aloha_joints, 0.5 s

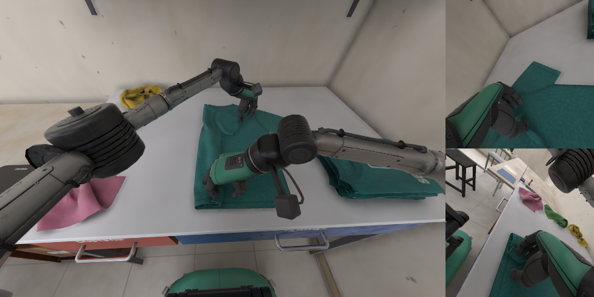R joints 81 55 -76 136 79 -59 -1, 349 -23 854, 1 1 -100, 18 98 1, 36, tips 14 22 124, 21 72 126, 4 72 125, -12 73 122, -28 75 109. L joints 93 -3 -75 44 76 -57 -5, 667 -125 857, -1 -1 -100, -65 76 0, 34, tips 15 -23 124, 21 -71 125, 4 -71 125, -12 -72 122, -28 -74 109. Torso joints 172. Base. Head -3 36. Camera 181 -5 1212, 67 -4 -74, -5 -100 1
[1.622, -0.052, -1.309, 0.764, 1.326, -0.990, -0.093, 0.35, 0.015, -0.023, 0.124, 0.021, -0.071, 0.125, 0.004, -0.071, 0.125, -0.012, -0.072, 0.122, -0.028, -0.074, 0.109, 1.413, 0.964, -1.322, 2.376, 1.383, -1.024, -0.021, 0.37, 0.014, 0.022, 0.124, 0.021, 0.072, 0.126, 0.004, 0.072, 0.125, -0.012, 0.073, 0.122, -0.028, 0.075, 0.109, 0.172, 0.000, 0.000, 0.000, -0.052, 0.621]

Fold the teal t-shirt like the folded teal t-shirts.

[1.662, 0.028, -1.373, 0.966, 1.266, -1.015, 0.162, 0.38, 0.015, -0.021, 0.124, 0.021, -0.073, 0.125, 0.004, -0.073, 0.125, -0.012, -0.072, 0.122, -0.028, -0.075, 0.109, 1.420, 1.111, -1.265, 2.421, 1.486, -1.021, -0.082, 0.37, 0.015, 0.021, 0.124, 0.021, 0.072, 0.126, 0.004, 0.072, 0.125, -0.012, 0.073, 0.122, -0.028, 0.075, 0.109, 0.173, 0.000, 0.000, 0.000, -0.052, 0.621]
